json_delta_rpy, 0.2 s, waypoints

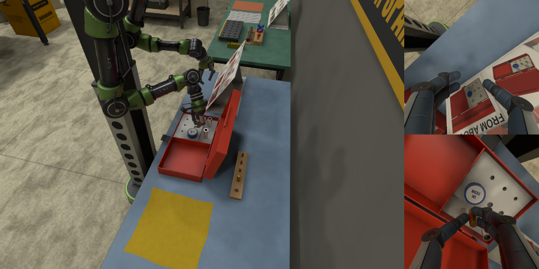R 325 -90 122, -2 2 -100, -66 75 3, 5, tips 0 -13 145, 12 8 146, -12 11 147. L 285 286 118, 0 0 -100, 71 71 0, 40, tips 0 29 145, 12 -28 147, -12 -28 147. Base. Camera 523 -903 947, -15 66 -74, 98 21 0

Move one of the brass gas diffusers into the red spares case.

{"right": {"position": {"x": -20.3, "y": 42.3, "z": -22.5}, "rotation": {"roll": 0.9, "pitch": 0.6, "yaw": 10.0}, "grip": 0.00, "thumb": {"thumb_x": 0.0, "thumb_y": 5.8, "thumb_z": -2.8}, "index": {"index_x": 0.0, "index_y": -2.8, "index_z": -1.0}, "middle": {"middle_x": 0.0, "middle_y": -6.7, "middle_z": -2.7}}, "left": {"position": {"x": -0.1, "y": 0.1, "z": 0.0}, "rotation": {"roll": 0.0, "pitch": 0.0, "yaw": -0.1}, "grip": 0.32, "thumb": {"thumb_x": 0.0, "thumb_y": 0.1, "thumb_z": 0.0}, "index": {"index_x": 0.0, "index_y": 0.4, "index_z": 0.3}, "middle": {"middle_x": 0.0, "middle_y": -0.4, "middle_z": 0.1}}}
